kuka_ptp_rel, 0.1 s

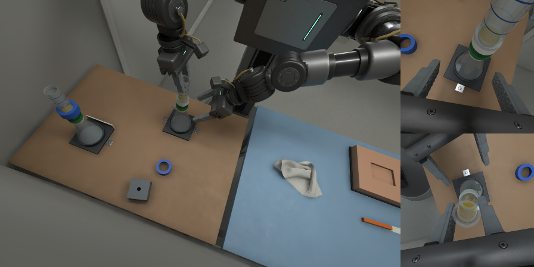R joints 128 42 -116 106 -68 32 -109, 509 -259 256, 2 26 -97, 100 -7 1, 34. L joints 110 -5 -116 90 -22 4 -65, 517 -198 171, 13 -66 -74, -98 -19 0, 80. Torso joints 652. Camera 873 -138 685, -46 -5 -89, -32 94 12

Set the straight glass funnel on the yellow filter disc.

R: PTP_REL {A1 -0.02, A2 -0.02, A3 -0.01, A4 -0.05, A5 0.00, A6 0.01, A7 -0.03}
R: GRIP(65.0)
